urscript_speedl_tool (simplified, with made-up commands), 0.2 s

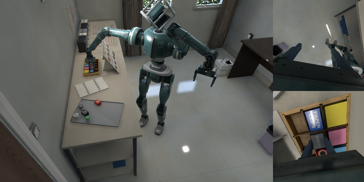R -511 1135 1626, 0 100 0, -98 0 -18, 37. L 464 768 919, 0 100 0, -87 0 49, 110. Base. Camera 1984, 0 68 73, 100 0 0

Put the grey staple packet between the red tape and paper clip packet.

right: speedl(in_tool([0.000, 0.005, 0.008, 0.00, 0.00, 0.00]), a=5)
right: rq_move(255)
left: speedl(in_tool([0.000, 0.000, 0.000, 0.00, 0.00, 0.00]), a=5)
left: rq_move(0)
set_base([0.000, 0.000, 0.00])
